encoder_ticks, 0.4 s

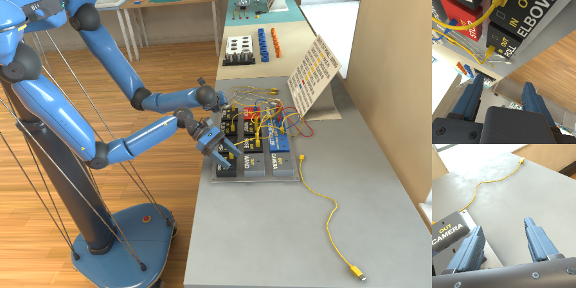R joints -22 10 99 -47 -70 -127, 626 -157 142, 75 -43 -50, -50 -87 0, 60. L joints -21 23 85 -55 -112 -74, 556 211 146, 10 78 -62, -95 -11 -30, 60. Torso joints 697. Base. Camera 693 -951 807, -11 79 -60, 99 7 -9
1795,2156,3171,1514,1253,603,60,1804,2306,3019,1420,774,1205,60,697,0,0,2048

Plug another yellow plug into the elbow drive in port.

1795,2158,3168,1515,1254,604,60,1804,2308,3016,1420,775,1206,60,697,14,-3,2038
